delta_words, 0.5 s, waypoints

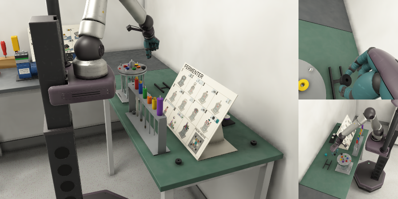R -2 479 1582, 0 100 1, 26 -1 97, 10, tips 15 30 124, 15 66 125, 7 45 62, -10 43 56, -22 42 51. Base. Camera 711, 0 43 90, 100 0 0

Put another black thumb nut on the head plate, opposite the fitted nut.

R left 135 up 36 near 13 ccw 5 close 10t502513496i502488497m500500500r500500500l500500500 B500500500
